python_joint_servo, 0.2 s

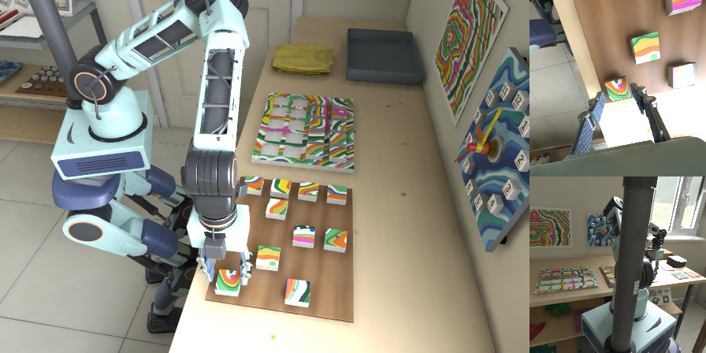R joints 18 56 -68 99 57 67 4, 263 -451 58, 0 0 -100, 95 -30 0, 58. Torso joints 298. Camera 270 -843 712, 13 70 -70, 98 -18 -1
arm.servo_j([0.316, 0.984, -1.184, 1.734, 1.002, 1.161, 0.066])
arm.gripper.move(0.058)
torso.move(0.298)

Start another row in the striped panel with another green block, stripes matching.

arm.servo_j([0.318, 0.992, -1.170, 1.742, 1.013, 1.144, 0.058])
